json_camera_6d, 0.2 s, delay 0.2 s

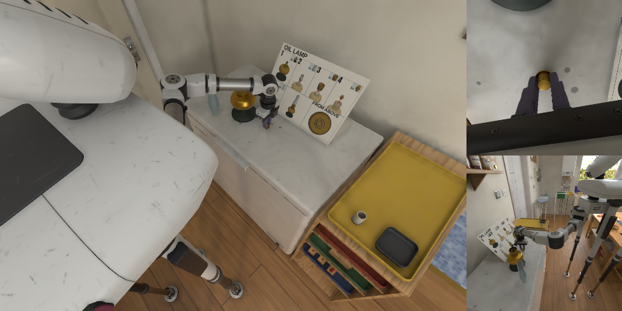R 161 -151 1047, 9 56 82, 69 -63 36, 19. Base. Camera 818, -9 -57 -82
{"arm": {"position": [0.161, -0.151, 1.047], "rotation": [-0.718, -0.533, 0.447, 0.690, -0.630, 0.357], "gripper": 0.019}, "base": [0.000, 0.000, 0.000]}

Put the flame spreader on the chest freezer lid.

{"arm": {"position": [0.161, -0.151, 1.047], "rotation": [-0.718, -0.533, 0.448, 0.690, -0.629, 0.358], "gripper": 0.042}, "base": [0.000, 0.000, 0.000]}
